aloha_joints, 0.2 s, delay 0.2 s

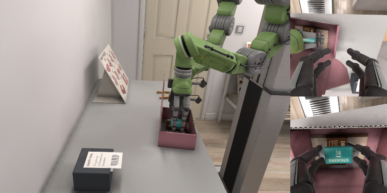R joints -53 17 9 66 144 111 114, 360 171 45, 0 0 -100, 12 99 0, 82, tips 19 -49 146, 18 49 146, -18 49 146, -18 -49 146. L joints 20 -31 65 74 126 139 16, 398 317 170, 0 0 -100, 0 100 0, 41, tips 19 29 147, 18 -29 147, -18 -29 146, -18 29 147. Torso joints 836. Base. Camera 565 1025 543, -5 -92 -40, -100 3 6
[0.356, -0.543, 1.140, 1.299, 2.207, 2.432, 0.276, 0.33, 0.019, 0.029, 0.147, 0.018, -0.029, 0.147, -0.018, -0.029, 0.146, -0.018, 0.029, 0.147, -0.923, 0.292, 0.155, 1.151, 2.509, 1.941, 1.984, 0.65, 0.019, -0.049, 0.146, 0.018, 0.049, 0.146, -0.018, 0.049, 0.146, -0.018, -0.049, 0.146, 0.836, 0.000, 0.000, 0.000]

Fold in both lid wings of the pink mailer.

[0.356, -0.543, 1.140, 1.299, 2.207, 2.433, 0.276, 0.33, 0.018, 0.028, 0.146, 0.018, -0.029, 0.147, -0.018, -0.028, 0.146, -0.018, 0.029, 0.147, -0.921, 0.283, 0.164, 1.163, 2.501, 1.957, 1.973, 0.66, 0.019, -0.049, 0.146, 0.018, 0.049, 0.146, -0.018, 0.049, 0.146, -0.018, -0.050, 0.146, 0.836, 0.000, 0.000, 0.000]
